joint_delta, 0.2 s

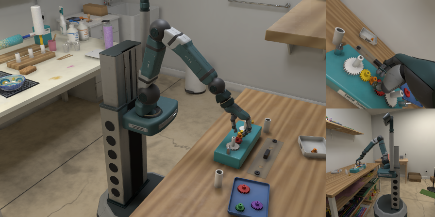R joints 2 5 126 9 1, 543 -5 96, 5 0 -100, 100 -5 5, 24, tips 15 28 124, 24 67 125, 7 67 125. Torso joints 486. Base. Camera 861 -1313 925, -42 77 -48, 88 48 0

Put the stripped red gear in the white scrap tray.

R516488478546499503t500498500i500501500m500501500 B500500500
